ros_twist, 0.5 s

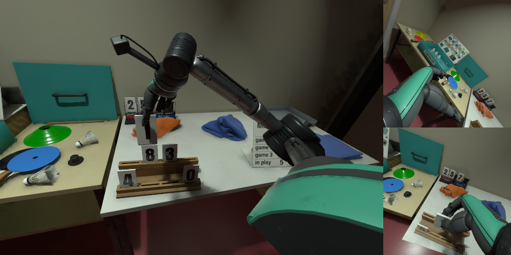R 490 -240 306, 16 30 -94, 85 -53 -2, 2, tips 15 37 124, 24 53 126, 6 54 125, -10 41 59, -21 41 53. L 454 356 319, 42 -88 -22, -89 -45 10, 96, tips 15 12 123, 21 -106 124, 4 -106 125, -13 -107 122, -28 -104 102. Base. Head -42 26. Camera 124 -62 520, 61 -61 -51, -67 -74 8

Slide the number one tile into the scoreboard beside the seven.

right_twist: {linear: {x: 0.000, y: 0.000, z: 0.000}, angular: {x: 0.00, y: 0.00, z: 0.00}}
right_gripper: {position: 0.000}
right_thumb: {thumb_x: 0.000, thumb_y: 0.000, thumb_z: 0.000}
right_index: {index_x: 0.000, index_y: 0.000, index_z: 0.000}
right_middle: {middle_x: 0.000, middle_y: 0.000, middle_z: 0.000}
right_ring: {ring_x: 0.000, ring_y: 0.000, ring_z: 0.000}
right_little: {little_x: 0.000, little_y: 0.000, little_z: 0.000}
left_twist: {linear: {x: 0.000, y: 0.000, z: 0.000}, angular: {x: 0.00, y: 0.00, z: 0.00}}
left_gripper: {position: 0.096}
left_thumb: {thumb_x: 0.000, thumb_y: 0.000, thumb_z: 0.000}
left_index: {index_x: 0.000, index_y: 0.000, index_z: 0.000}
left_middle: {middle_x: 0.000, middle_y: 0.000, middle_z: 0.000}
left_ring: {ring_x: 0.000, ring_y: 0.000, ring_z: 0.000}
left_little: {little_x: 0.000, little_y: 0.000, little_z: 0.000}
cmd_vel: {linear: {x: 0.044, y: -0.036}, angular: {z: 0.072}}
head: {pan: 0.00, tilt: 0.00}
